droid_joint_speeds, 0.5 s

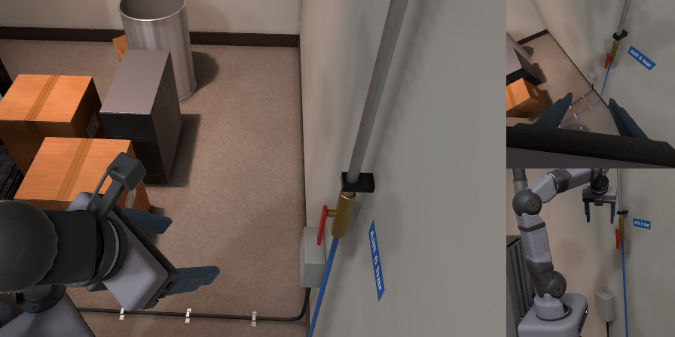R joints -46 -16 97 29 79 135, 197 332 1098, -12 57 -81, 99 5 -11, 88. Torso joints 625. Camera 481 200 1604, -49 44 -75, 67 74 0

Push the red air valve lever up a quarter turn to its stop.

[-0.15, -0.01, 0.58, 0.38, -0.93, -0.08, 0.94, 0.000]
